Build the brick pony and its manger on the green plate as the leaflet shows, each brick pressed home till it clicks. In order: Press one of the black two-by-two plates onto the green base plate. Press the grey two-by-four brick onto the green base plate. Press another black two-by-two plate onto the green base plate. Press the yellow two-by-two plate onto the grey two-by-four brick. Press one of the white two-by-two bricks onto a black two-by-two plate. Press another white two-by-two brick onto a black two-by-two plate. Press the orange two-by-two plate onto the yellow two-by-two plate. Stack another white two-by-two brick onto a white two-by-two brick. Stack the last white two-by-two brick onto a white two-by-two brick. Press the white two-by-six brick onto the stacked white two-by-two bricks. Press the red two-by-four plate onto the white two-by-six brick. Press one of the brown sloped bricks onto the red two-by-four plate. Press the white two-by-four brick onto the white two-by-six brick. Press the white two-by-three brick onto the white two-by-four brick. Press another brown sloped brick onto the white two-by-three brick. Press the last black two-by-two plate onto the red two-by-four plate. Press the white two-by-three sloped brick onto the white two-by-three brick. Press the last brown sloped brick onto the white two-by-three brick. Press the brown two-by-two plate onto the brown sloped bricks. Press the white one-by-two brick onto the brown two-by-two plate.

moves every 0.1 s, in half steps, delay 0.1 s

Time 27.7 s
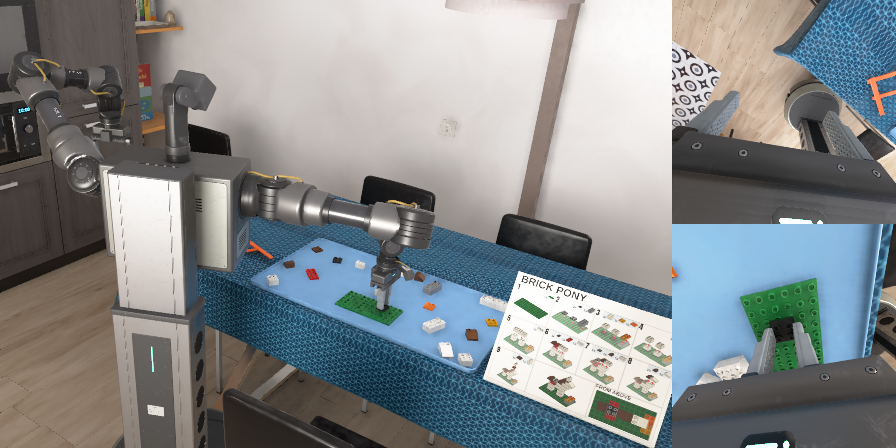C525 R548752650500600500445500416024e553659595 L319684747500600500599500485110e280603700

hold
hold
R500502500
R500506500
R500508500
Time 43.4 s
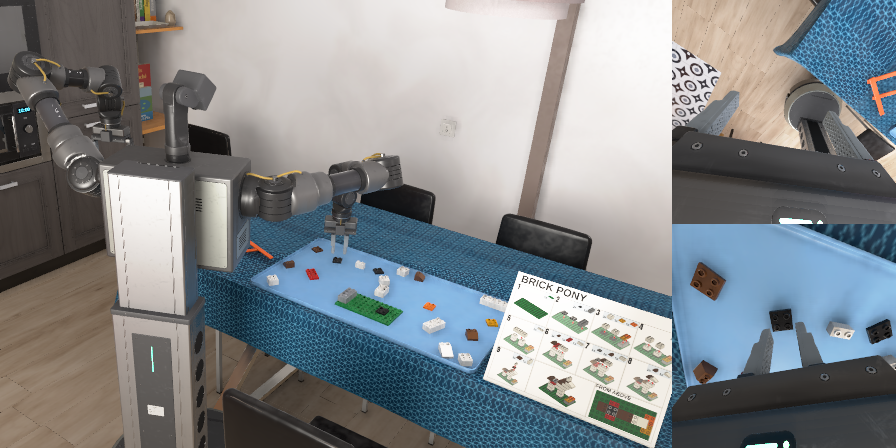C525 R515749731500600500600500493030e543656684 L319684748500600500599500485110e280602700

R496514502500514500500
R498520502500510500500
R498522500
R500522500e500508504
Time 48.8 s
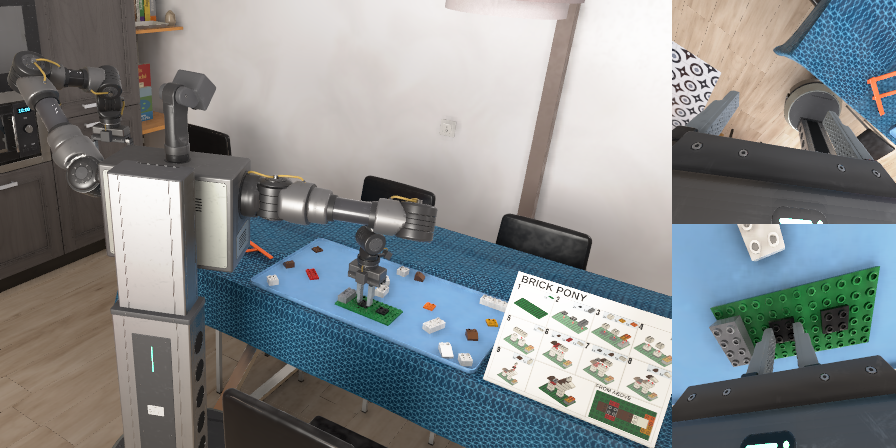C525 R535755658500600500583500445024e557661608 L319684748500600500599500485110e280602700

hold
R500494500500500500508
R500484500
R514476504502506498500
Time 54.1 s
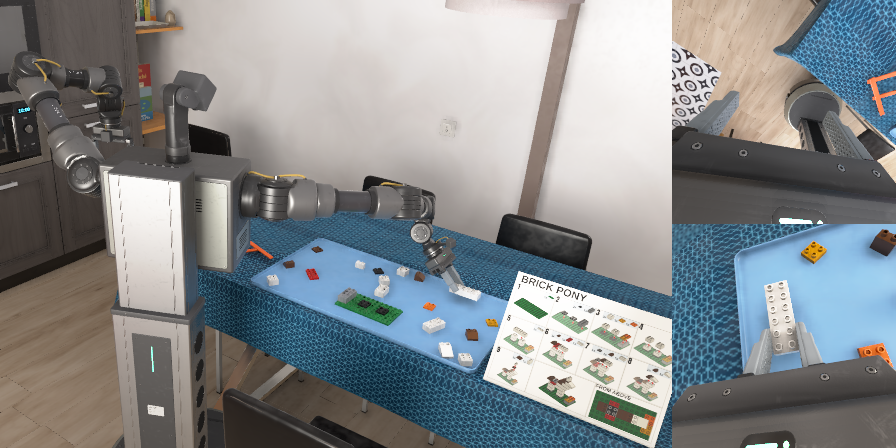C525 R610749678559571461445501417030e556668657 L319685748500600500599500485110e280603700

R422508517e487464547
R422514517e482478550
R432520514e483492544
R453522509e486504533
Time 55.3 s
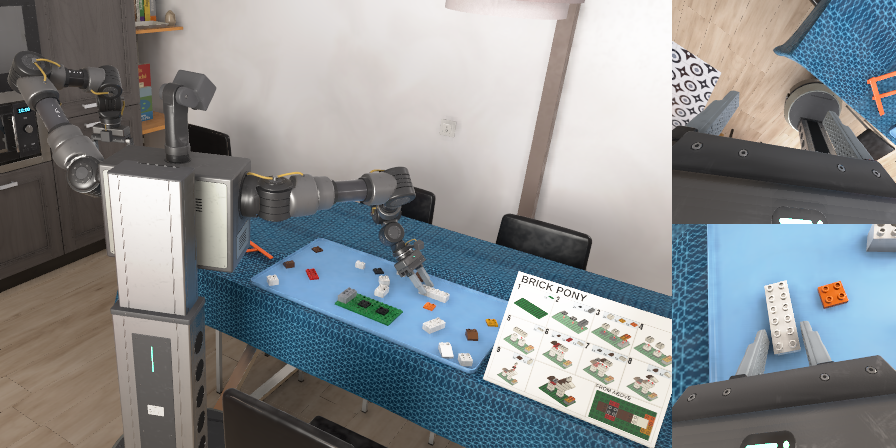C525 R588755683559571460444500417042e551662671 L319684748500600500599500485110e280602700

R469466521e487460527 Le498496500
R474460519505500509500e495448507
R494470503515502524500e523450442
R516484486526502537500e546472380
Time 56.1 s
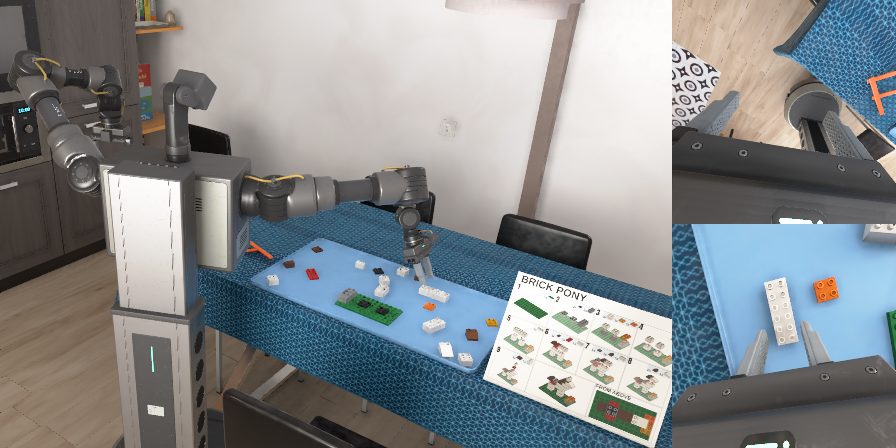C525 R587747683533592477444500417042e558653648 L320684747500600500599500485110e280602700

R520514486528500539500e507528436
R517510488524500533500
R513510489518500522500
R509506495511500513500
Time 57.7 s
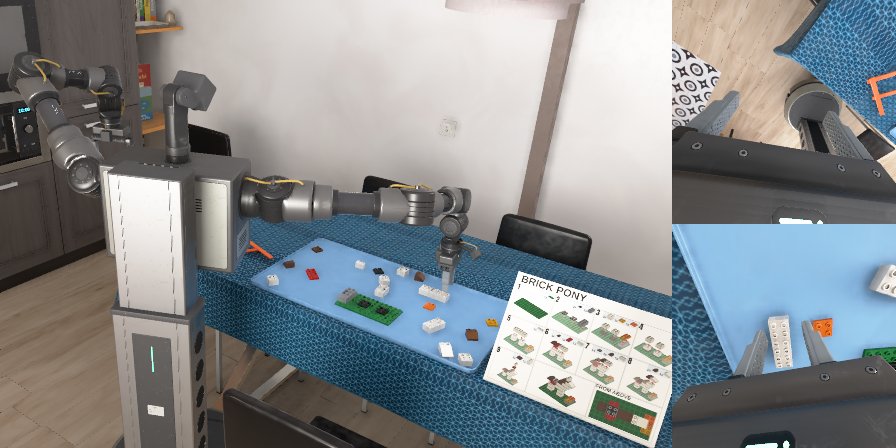C525 R602744670505600498458500409045e560660628 L319684748500600500599500485110e280603700

R562498437495470489500
R564500435497470490500
R563500439497470488500
R561504439497470488500
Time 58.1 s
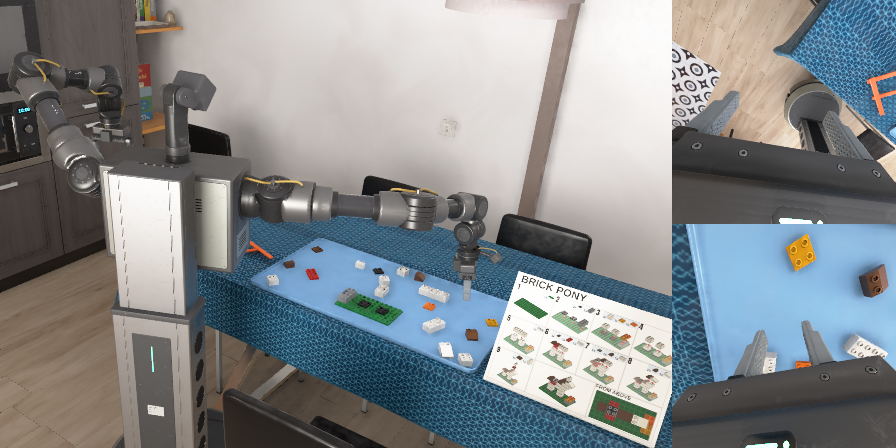C525 R616744657512599497478500402045e560661625 L319684748500600500599500485110e280603700

R559506440499472490500
R554506448499476492500
R534506470499484494500
R513508489
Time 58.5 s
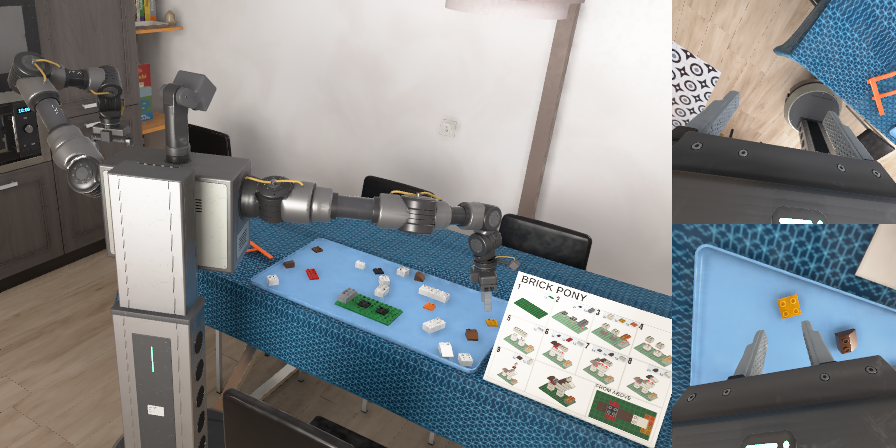C525 R628745645519598500497500400045e560662623 L319684747500600500599500485110e280603700

R502508498
hold
hold
hold
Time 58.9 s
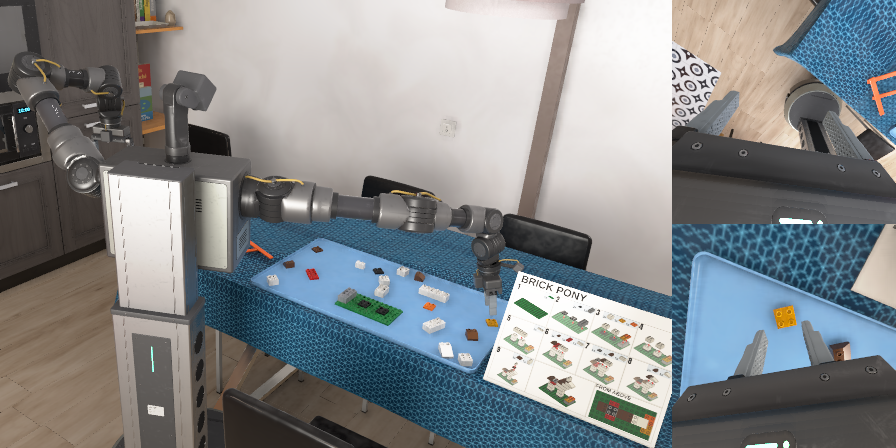C525 R629746644521598500501500400045e560663623 L319684748500600500599500485110e280603700

R500506500
R504516498
R508532497
R510544497500500498500
R508542499
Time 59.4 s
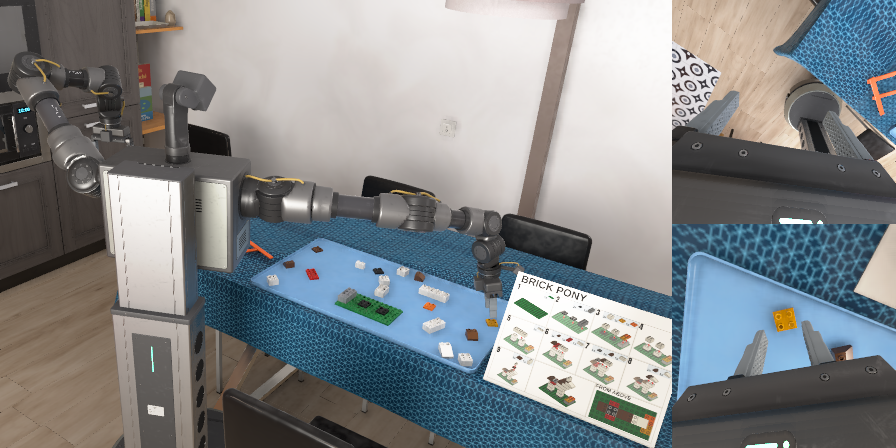C525 R630749644521598500500500400045e560663625 L319684748500600500599500485110e280603700

R506532499
R504518500
R502510500500500500474
hold
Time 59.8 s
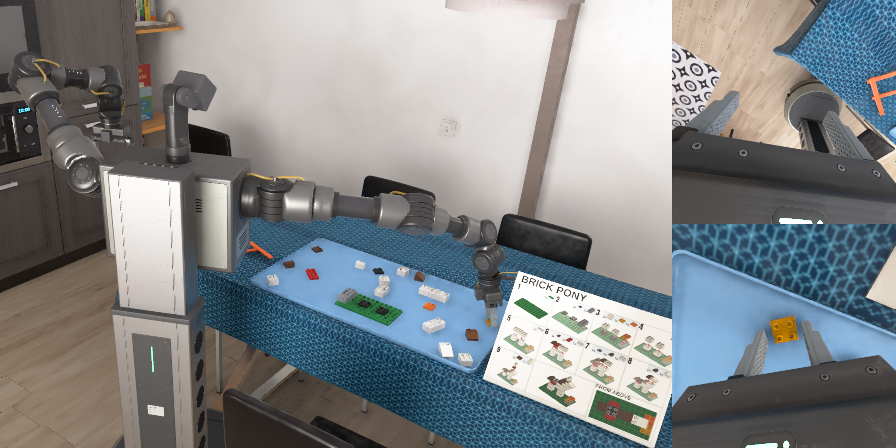C525 R632756643521598500501500400045e560665628 L319684748500600500599500485110e280603700

hold
R500500500
R500498500
R500492500
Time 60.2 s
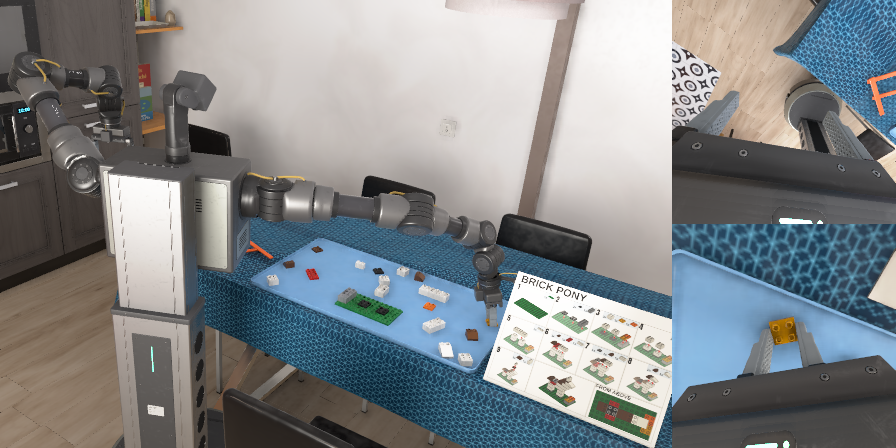C525 R632757643521598500500500400031e560665629 L319684748500600500599500485110e280603700

R498482500
R482474502
R459470505
R441476509e491490418 Le500500502
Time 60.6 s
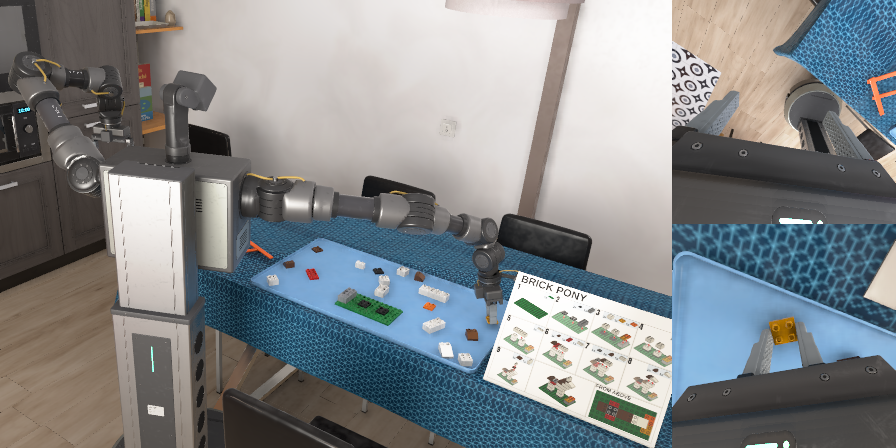C525 R631754644521598500500500400031e560664626 L319685748500600500599500485110e280603700

R430488510e489494422
R426500512
R428510516
R440520511
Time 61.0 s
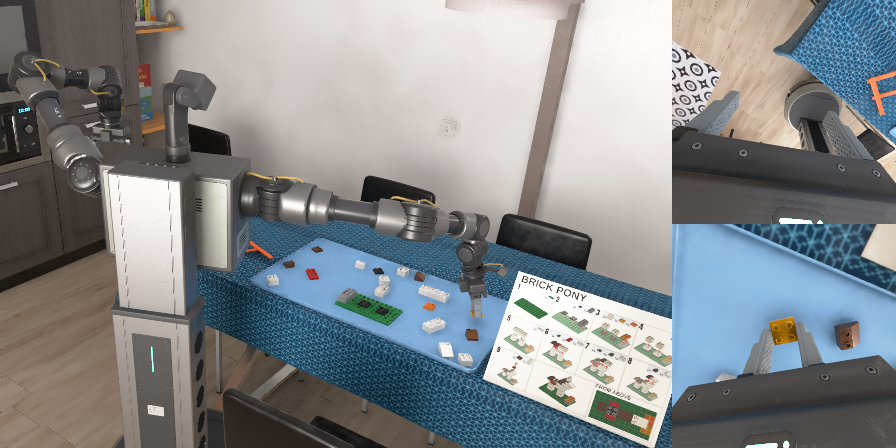C525 R618751646522598500500500400031e558663610 L319684747500600500599500485110e280603700

R459526507
R477526503
R492520501502500502515
hold
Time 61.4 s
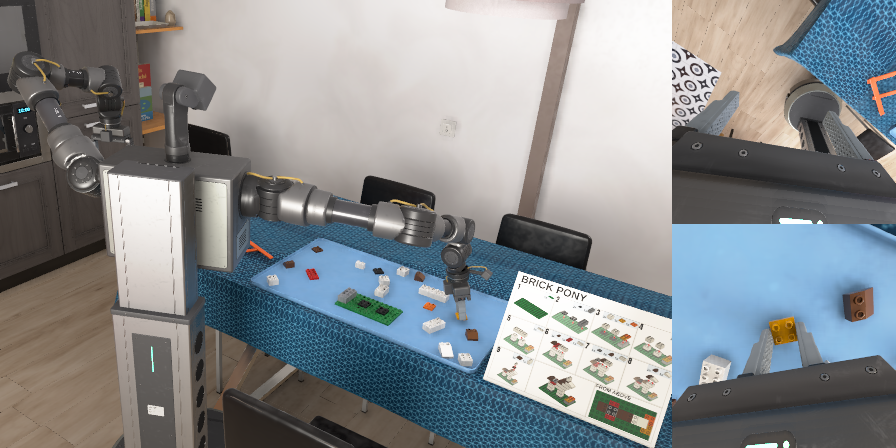C525 R609755647521598500500500400031e557663606 L319684748500600500599500485110e280603700

R500504500500500500500
hold
R500498500
R498490500
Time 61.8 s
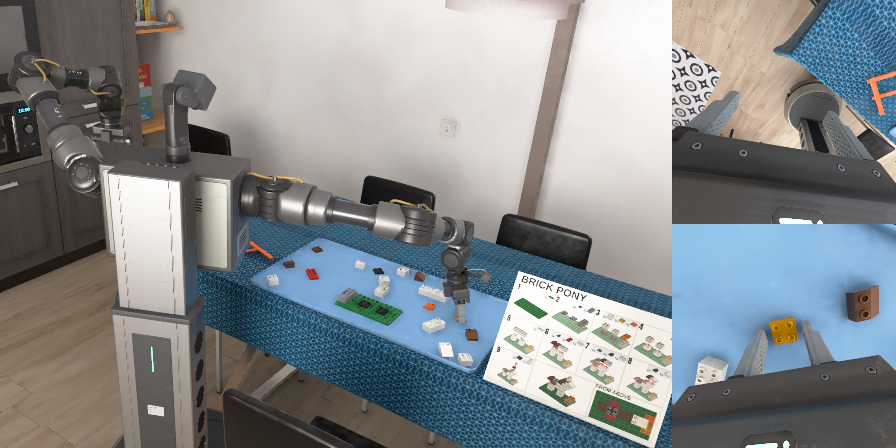C525 R608757647521598500501500400046e557664606 L319684748500600500599500485110e280603700

R496478500
R492456499
R490444499500500504500
R496458500500500518500
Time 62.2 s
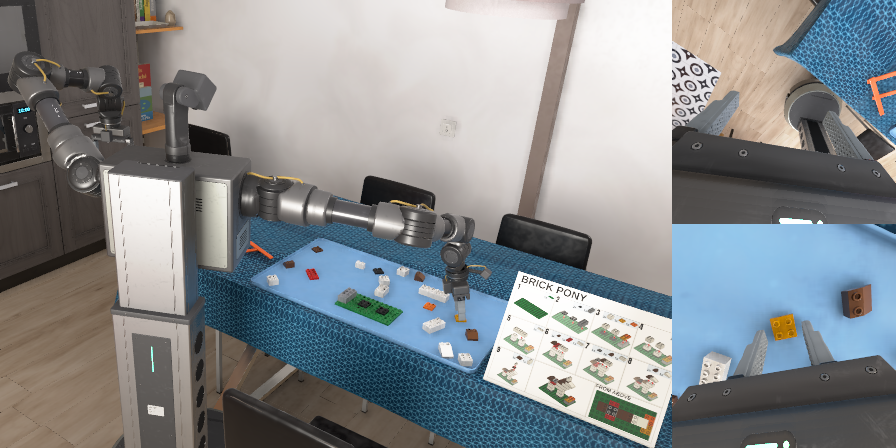C525 R608752647521598500500500400046e556663604 L319684748500600500599500485110e280603700

R506486501500500532500
R510508503500500532500
R508518503499500522500
R504514500
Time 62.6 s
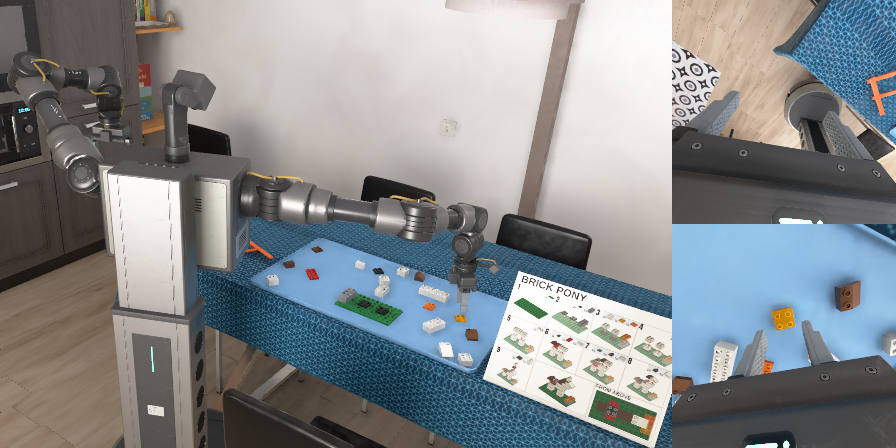C525 R608748647504600500500500400046e558662613 L319684748500600500599500485110e280603700

hold
hold
hold
hold
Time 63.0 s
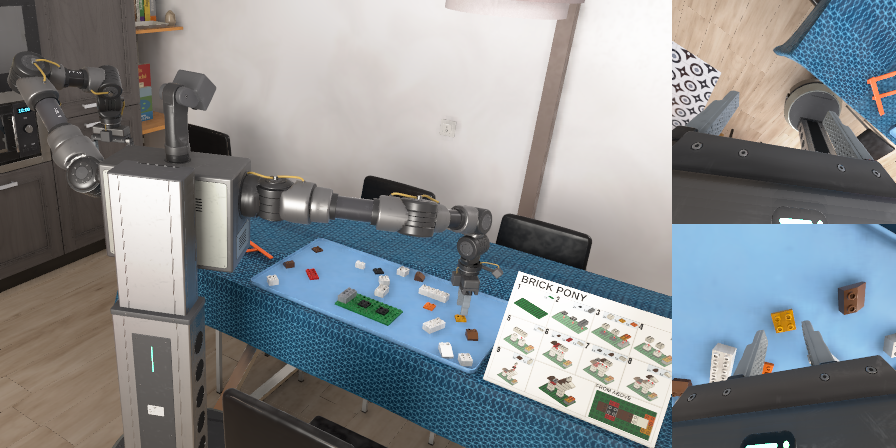C525 R608749647500600500501500400046e559662617 L319684747500600500599500485110e280603700

hold
hold
R498498504 B500500499
R499498508 L502500502 B500500496
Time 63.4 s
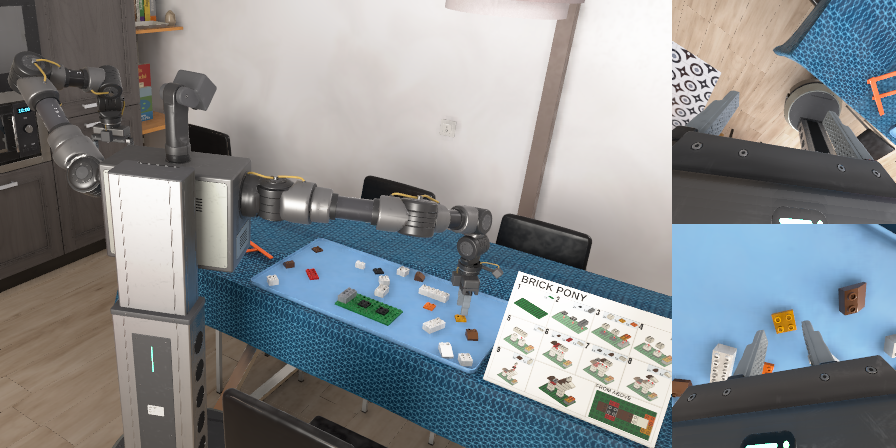C525 R609749647500600500500500400046e559662617 L319684748500600500599500485110e280603700

R499500512500498500500 L507500505500502500500 B500500492
R499502512 L513500508 B500500489
R498502518500498500500 L513500508500504500500 B500500487
R499500526500496500500 L511500505 B500500485
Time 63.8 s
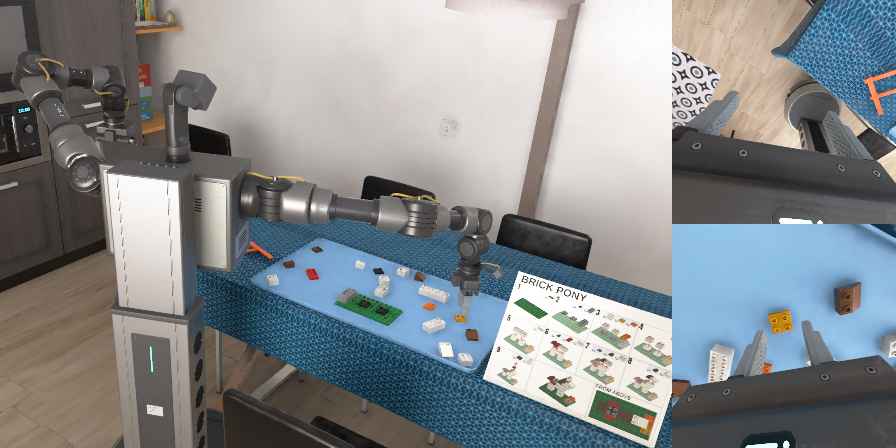C525 R609749645500600500499500400046e559662615 L323685750500600500598500482110e283602703

R496498536500494500500 L509500505 B500500482
R495498544500494500500 L511500505500502500500 B500500480
R495500548500494500500 L509500505 B500500479
R496500554500492500500 L508500503500502500500 B500500478
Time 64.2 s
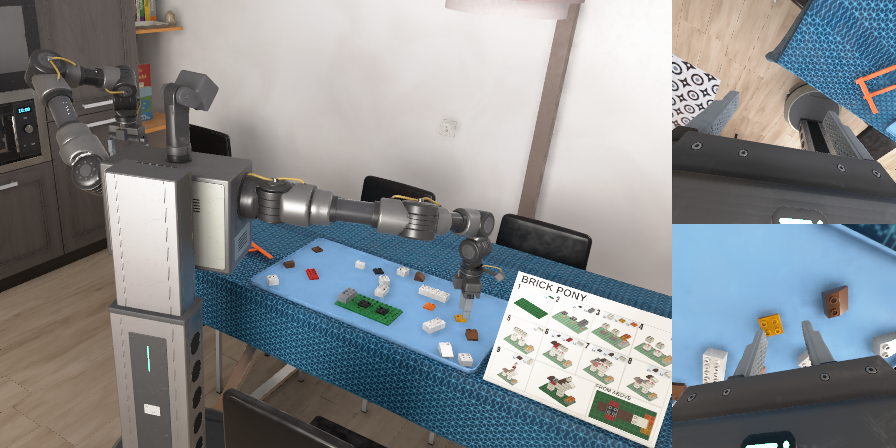C525 R609749642500600500498500400046e559662612 L332685755500600500597500475110e289602711

R495500560500492500500 L506500503 B500500477
R495498564500492500500 L506500503500502500500 B500500476
R494500568500492500500 L504500502 B500500476
R494500568500490500500e504494549 B500500477
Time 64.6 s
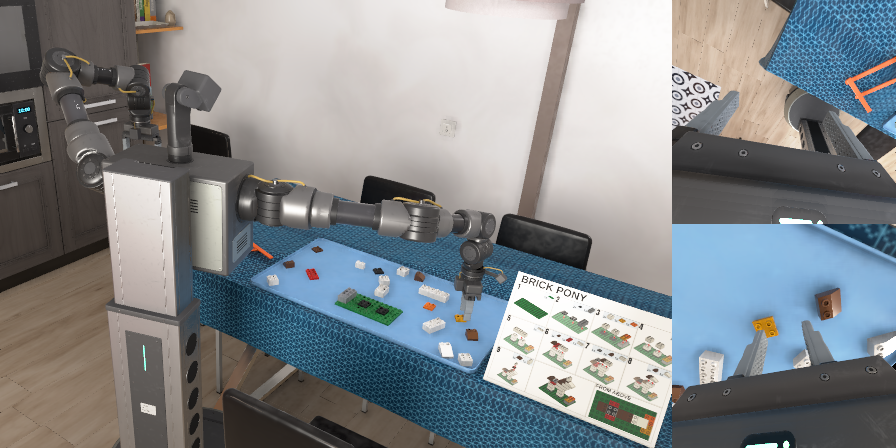C525 R609749640500600500497500400046e560662610 L342685759500600500595500468110e296602718

R494500568500490500500 B500500478
R494498570502490500500 B500500478
R492500566500492500500 L496500500 B500500479
R493500562500492500500 L494500497 B500500481
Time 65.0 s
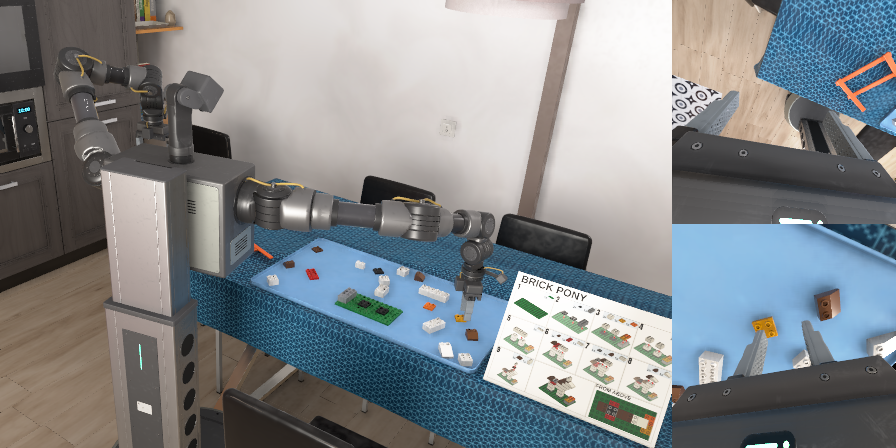C525 R609749640500600500497500400046e560662609 L352685763500600500592500461110e303602725

R493500560500492500500 L492500497500498500500 B500500483
R494498556500492500500 L490500497 B500500485
R496498552500492500500 L488498497500498500500 B500500488
R497498544500494500500 L488500497500498500500 B500500491
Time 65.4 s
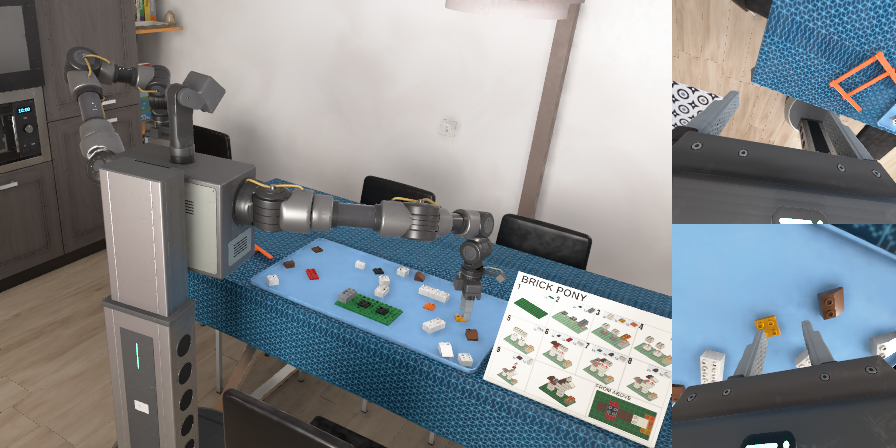C525 R609749641500600500497500400046e560662611 L358685765500600500590500457110e307602729

R496500538500496500500 L486500496500496500500 B500500494
R497500530500496500500 L484500496
R497500524 L486500496500498500500
R498498518500498500500 L488500497500498500500
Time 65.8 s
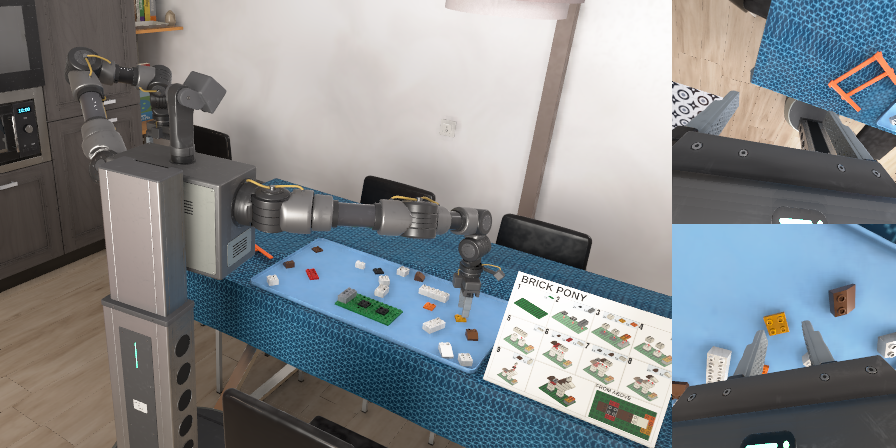C525 R609749645500600500499500400046e559662614 L358684765500600500590500457110e307602730

R498498514500498500500 L490500497
R499500506
hold
hold
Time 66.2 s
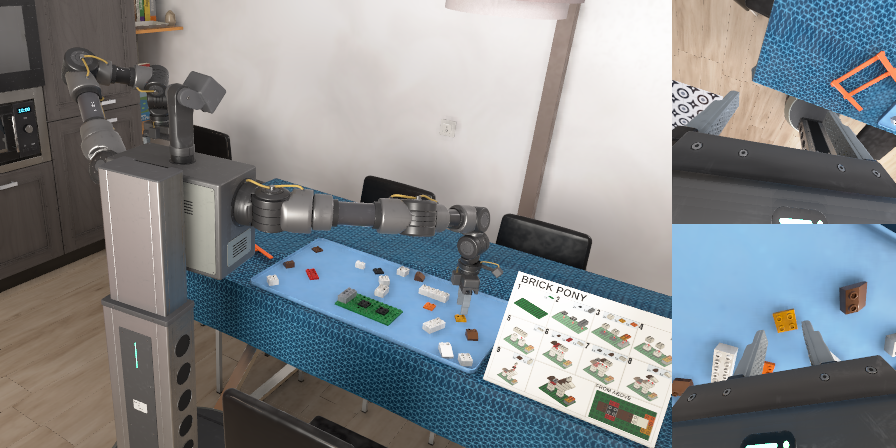C525 R608749648500600500501500400046e559662617 L356685764500600500591500458110e305602729

R500500500500500500485
R500506498
R498512498
R498520498
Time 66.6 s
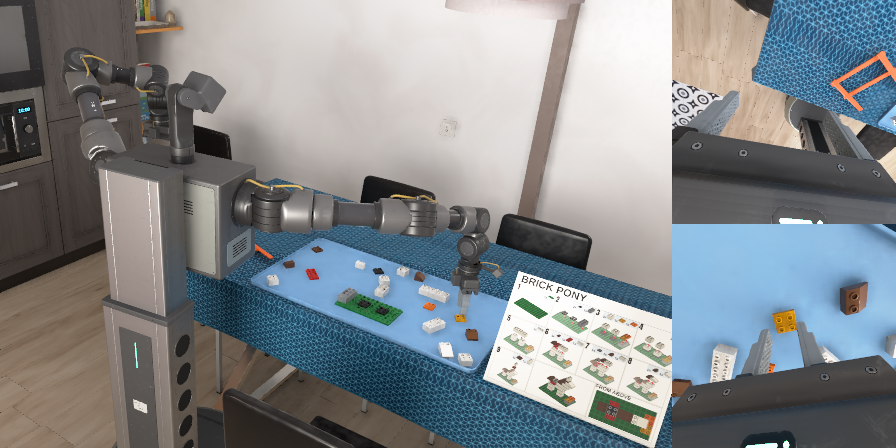C525 R608750648500600500501500400030e559663617 L356685764500600500591500458110e305602729

R500524498
R502522500
R500518500
R500512500
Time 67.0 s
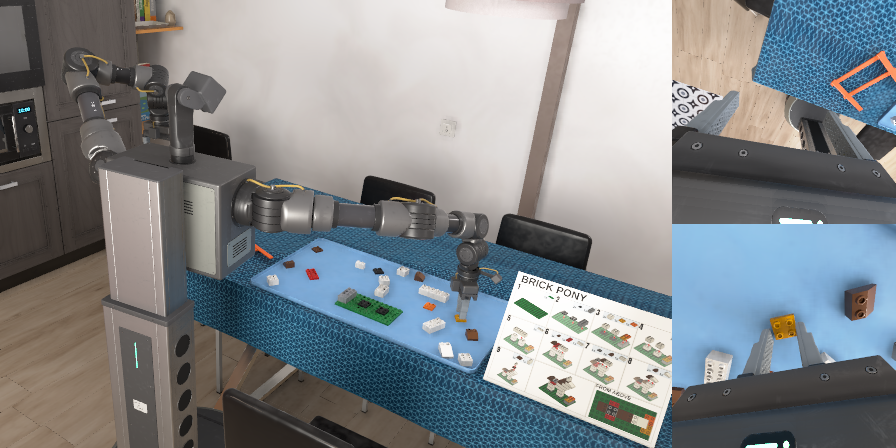C525 R608755648500600500501500400031e559665618 L356684764500600500591500458110e305602729

R500508498500500500483
hold
hold
hold
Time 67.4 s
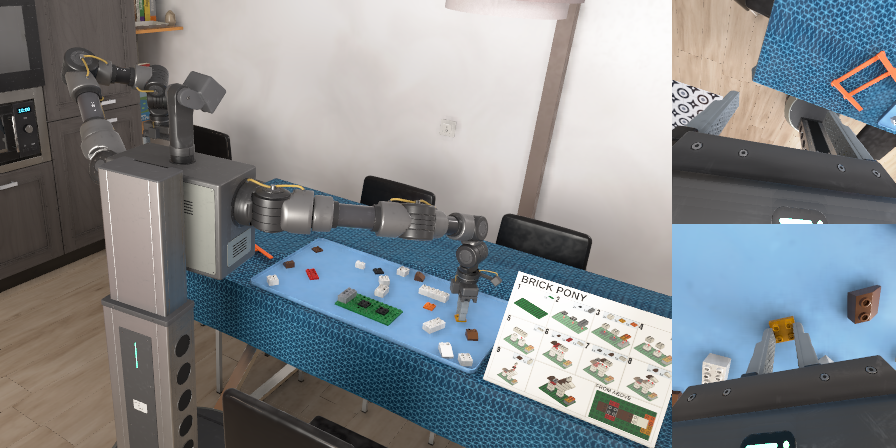C525 R608756647500600500501500400025e559666618 L356684764500600500591500458110e305602729

R498498500
R494488501500498500500
R483474504500496498500
R463452510500488500500
R438436517502480500500
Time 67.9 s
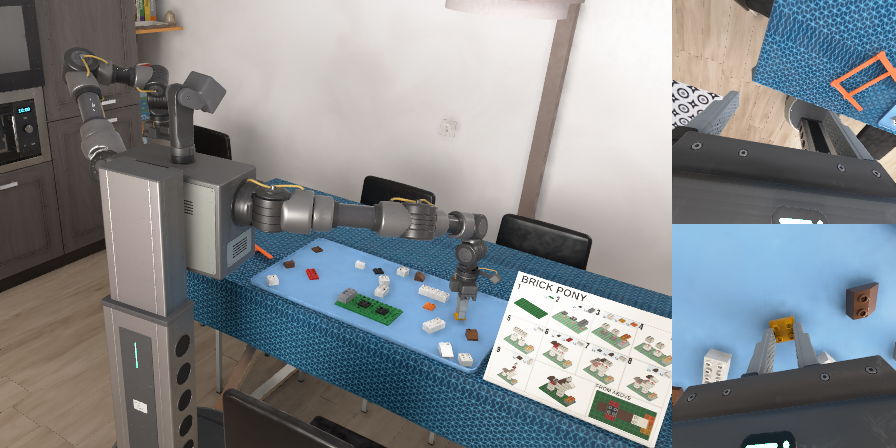C525 R607754648500600500502500400024e559664615 L356685764500600500591500458110e305602729

R410438526502470500500e497458437 Le500500500
R388454531500462500500e494464449
R373476534498458502500e495478469
R367492535500456504500
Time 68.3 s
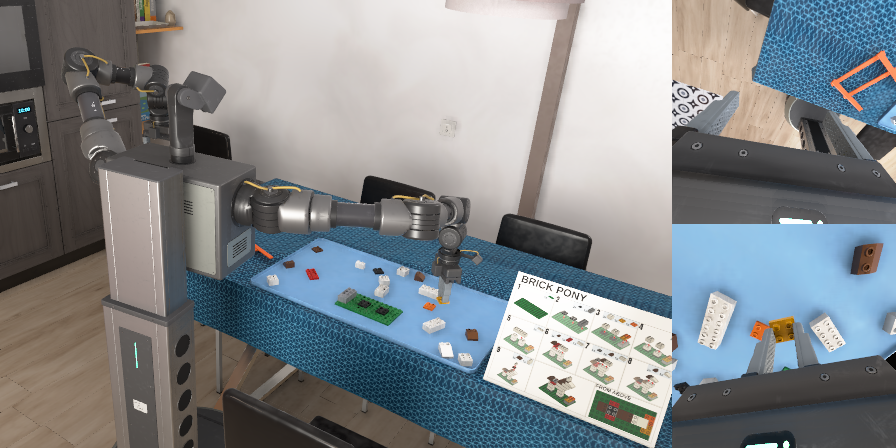C525 R591742652501600501521500402024e559657603 L356684764500600500591500458110e306603729

R365500537500456504500
R365502537500456502500
R365502537500456502500
R365502539500456502500e504484549
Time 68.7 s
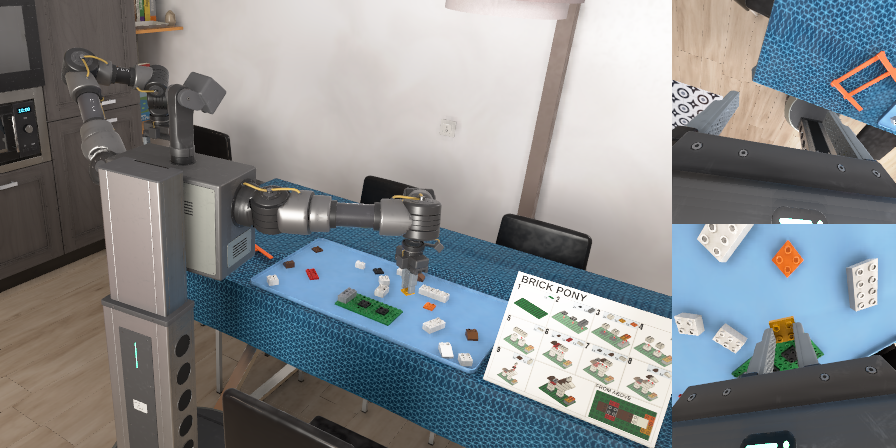C525 R564741659501600500550500413024e559656602 L356684764500600500591500458110e306603729

R367502537500456502500e502472567
R373504536500458502500
R392516530498464502500
R413526524500472502500
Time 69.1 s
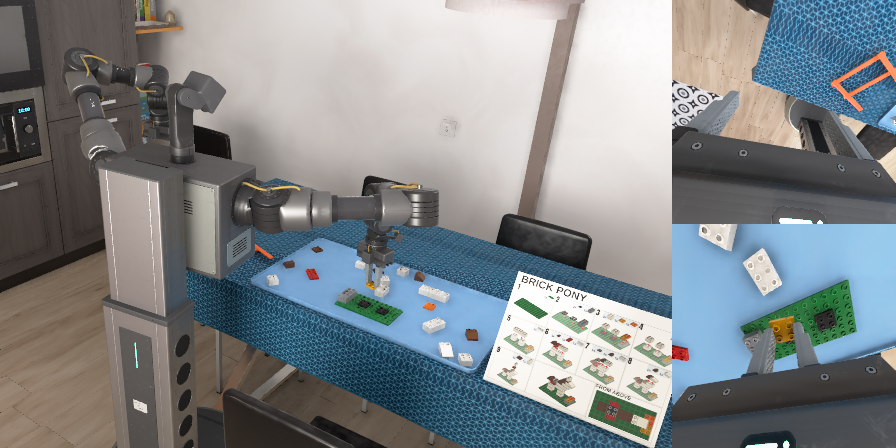C525 R537742666501600501573499432024e559652614 L356685764500600500591500458110e305603729

R442532515500480502500
R467526508500490502500
R486516502500496502500
hold
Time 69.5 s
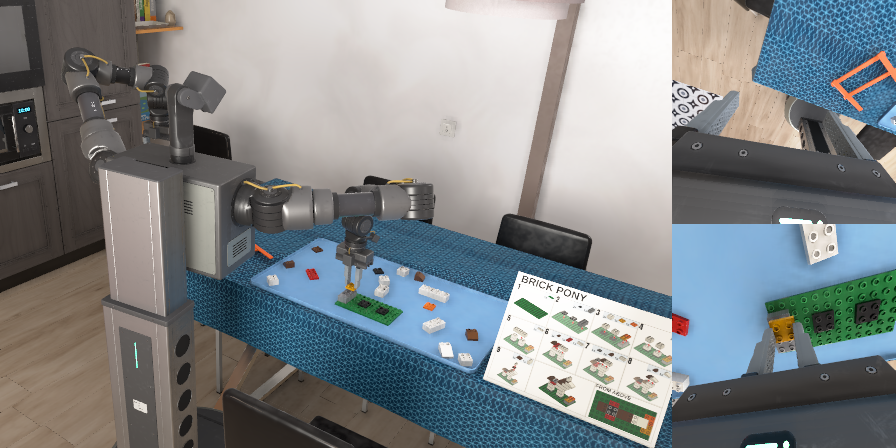C525 R524747670500600500583500444024e558654626 L356685764500600500591500458110e305602729

hold
hold
R500500504
hold
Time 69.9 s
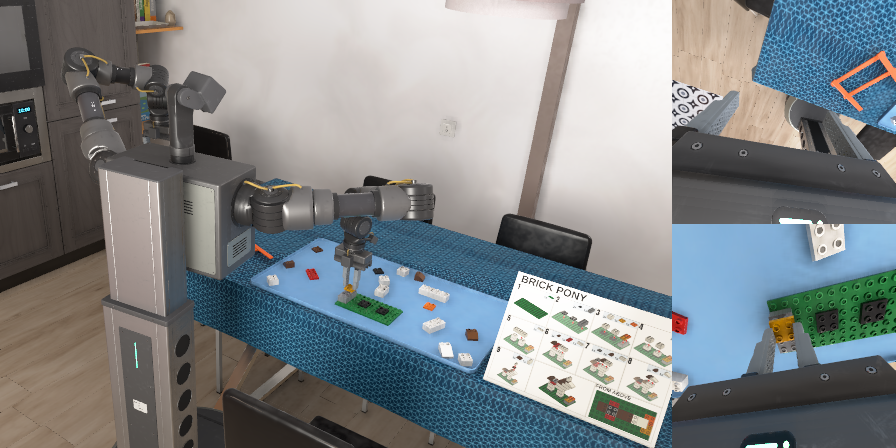C525 R524748670500600500583500444024e558655626 L356684764500600500591500458110e305602729

R500504504
R500506500
R500506500
R500506498
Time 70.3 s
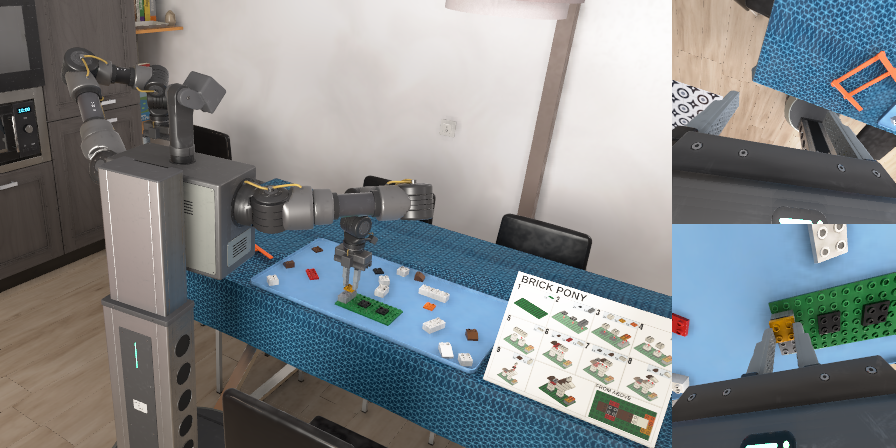C525 R523748670500600500583500444024e558655627 L356685764500600500591500458110e305603729

R500512500
R500518500
R500516500
hold
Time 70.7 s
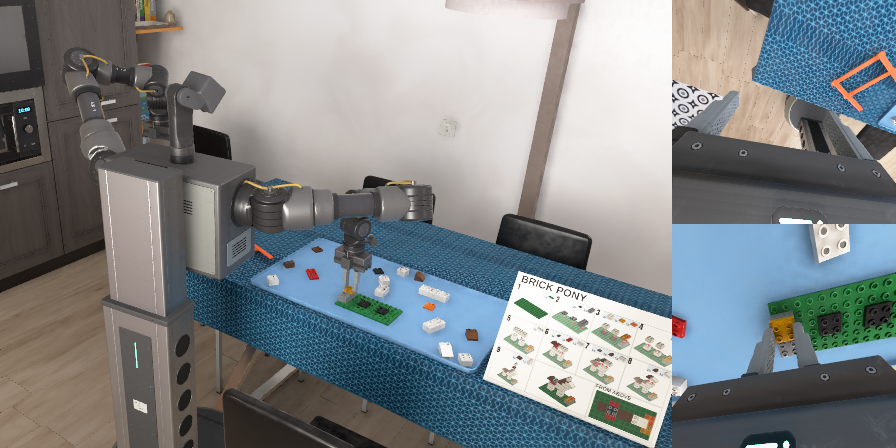C525 R524750670500600500583500444025e558656627 L356684764500600500591500458110e305602729

R500508500
R500504500
hold
R500502500
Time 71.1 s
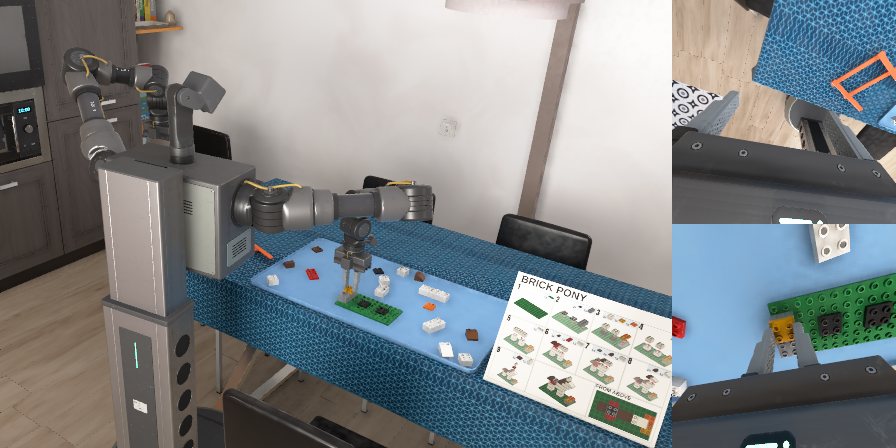C525 R524750670500600500583500444024e558656627 L356685764500600500591500458110e305603729

hold
hold
R500502500500498500513
hold
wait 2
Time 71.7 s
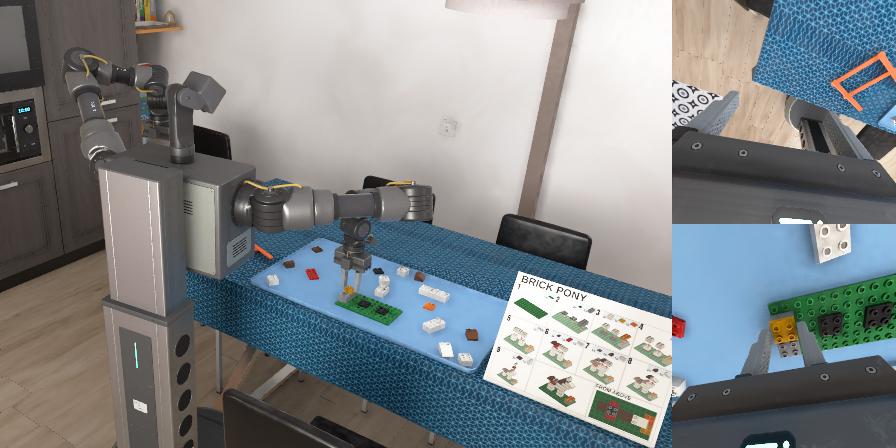C525 R523750670500600500583500445037e558656628 L356684764500600500591500458110e305603729

R500494500
R502482502
R513468510500498500506
R528458523500494500500
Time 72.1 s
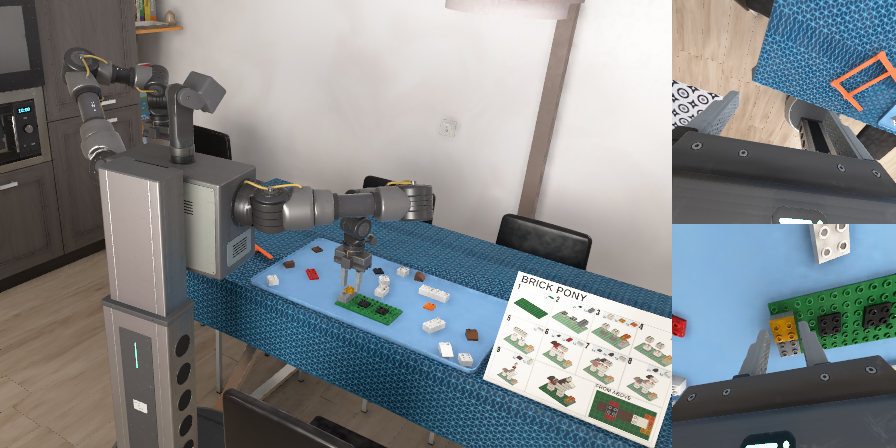C525 R524749670500600500584500445037e558655627 L356684764500600500591500458110e305602729

R546464539500488500500e498472504
R566482556500482500500
R583502568500478500500
R592518577500474500500
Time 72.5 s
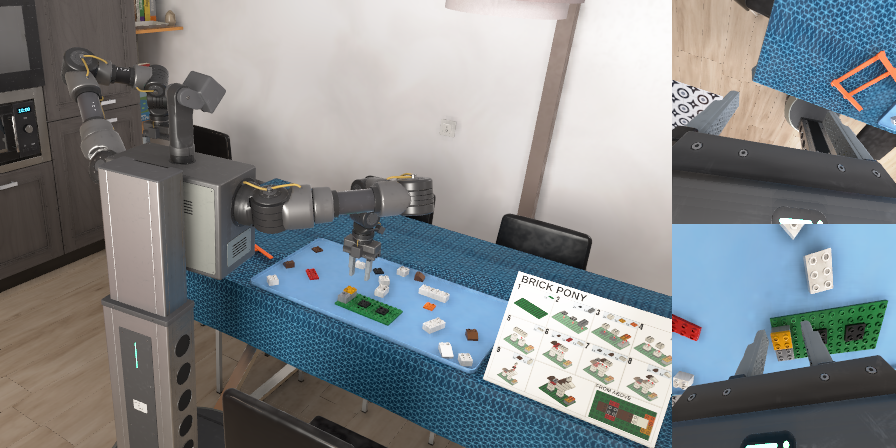C525 R532742678500600500588500452043e558651628 L356684764500600500591500458110e305602729

R588526575500476500500
R577530565500478500500
R557526547500484498500
R537520530502490498500
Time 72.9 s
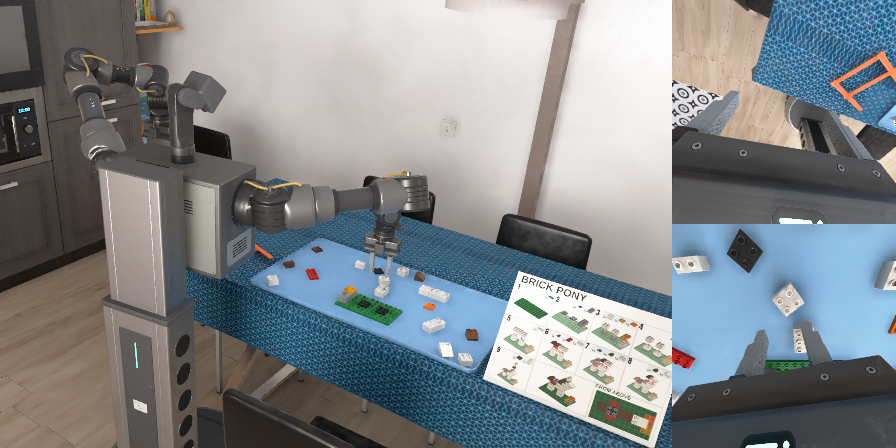C525 R550747693499600500594501467043e556653637 L356685764500600500591500458110e305602729

R520512516502494498500
hold
hold
R500500500
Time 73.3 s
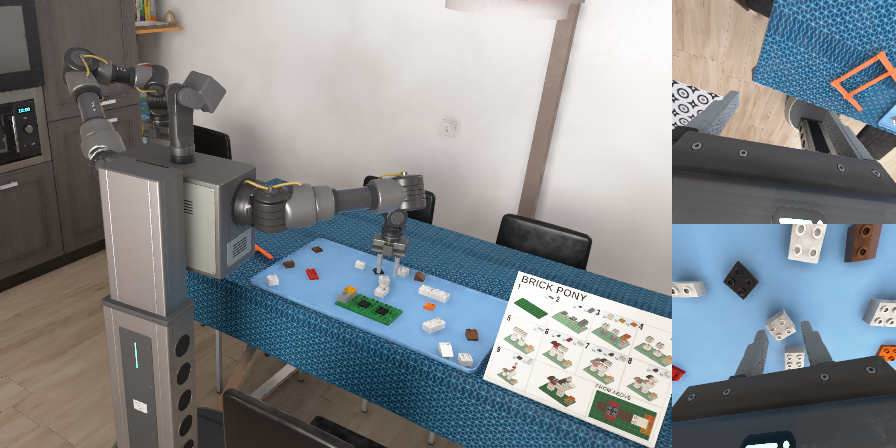C525 R555749697500600500596500472043e554655642 L356684764500600500591500458110e305602729

hold
R500500500500498500500
R498502500498488500500
R496502500498476500500e497490508
R494506499500464500500
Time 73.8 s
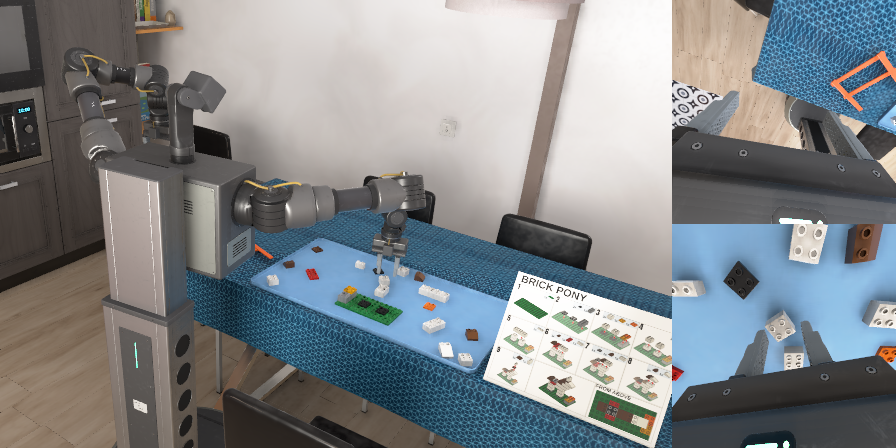C525 R555750697500600500597500475043e554655642 L356684764500600500591500458110e305602729

R492512499500458500500
R492522499500462500500
R496526500500470500500
R498524500500482500500
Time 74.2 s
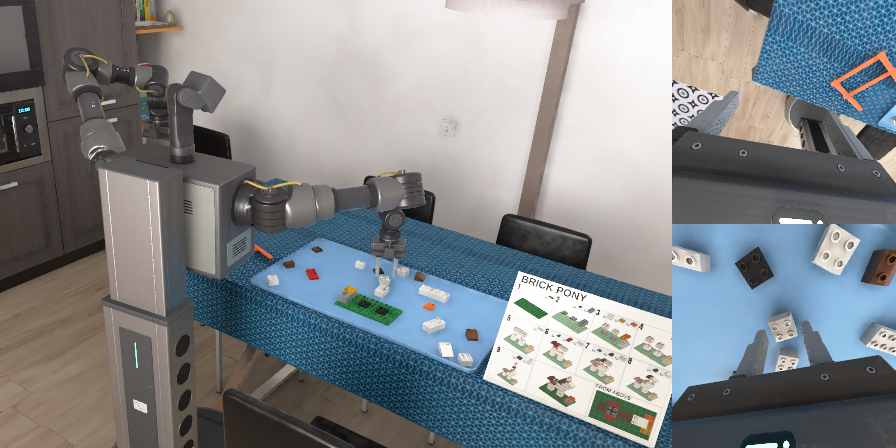C525 R553752697500600500600500501043e554654643 L356684764500600500591500458110e305602729

R498520500500490500500
R498512498
R500506498500498500476
hold
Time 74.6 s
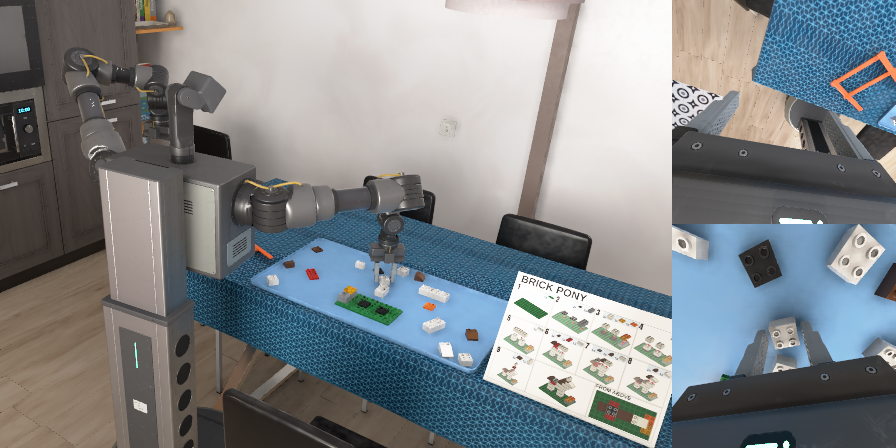C525 R553756697500600500599500510043e554656644 L356685764500600500591500458110e305602729

hold
hold
hold
hold
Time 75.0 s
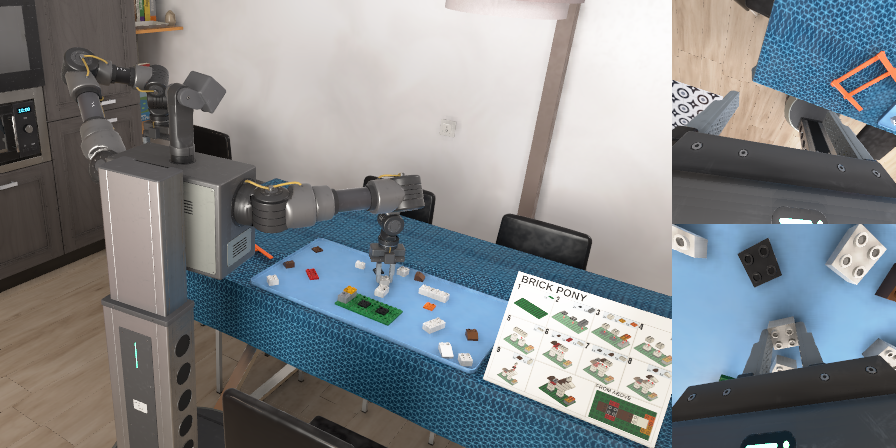C525 R553757697500600500599500511030e554656644 L356685764500600500591500458110e305602729

R500498500502502500500
R496488496502504500500
R493474487500506500500
R483450470500516500500
R474430449500526500500
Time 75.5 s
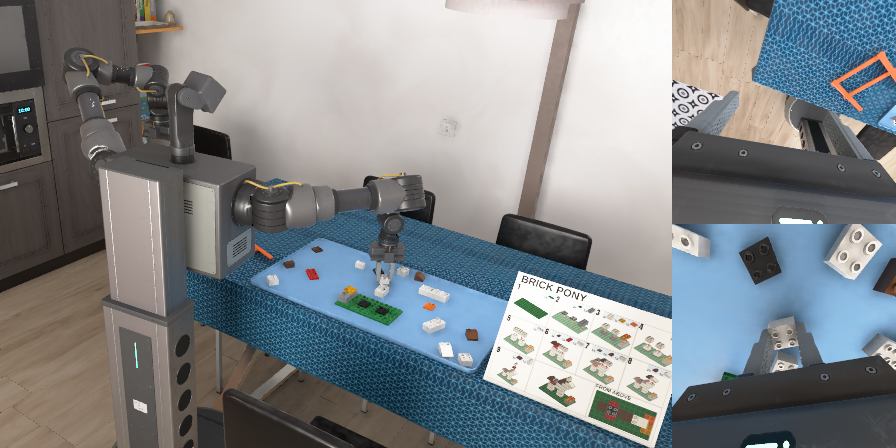C525 R553754696500600500600500508030e554655642 L356685764500600500591500458110e305602729

R463424423500538500500
R455438404498548502500e514474409
R450478394498554502500e513492407
R446514391498554502500
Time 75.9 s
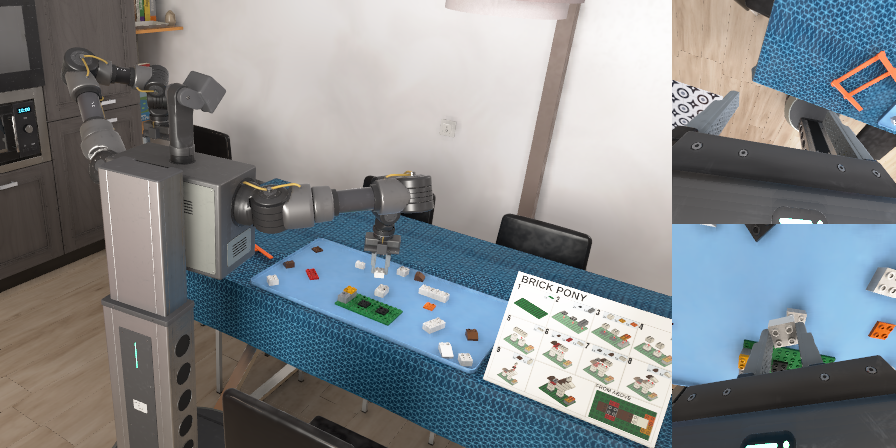C525 R546740682500600501599500484030e558649626 L356685764500600500591500458110e305602729

R453544404498548502500
R461556421498540502500
R474548447500528500500
R482534466500518500500
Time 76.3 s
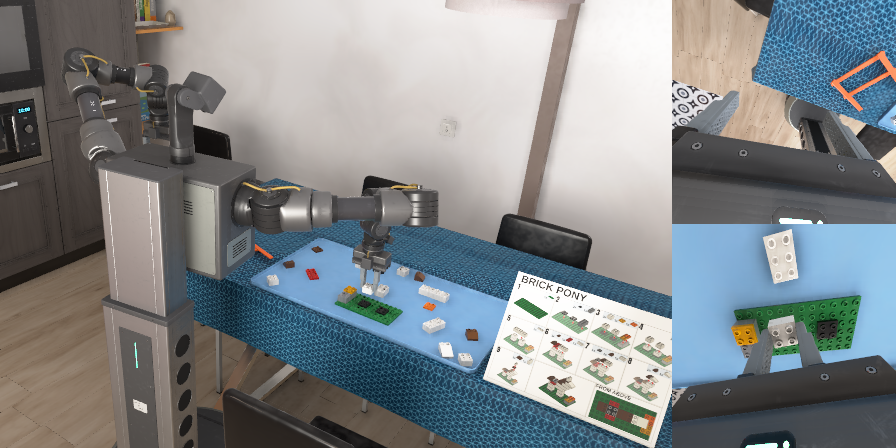C525 R537747663500600500588500452030e559654612 L356684764500600500591500458110e305603729

R492516485500508500500
hold
hold
hold
R498500500
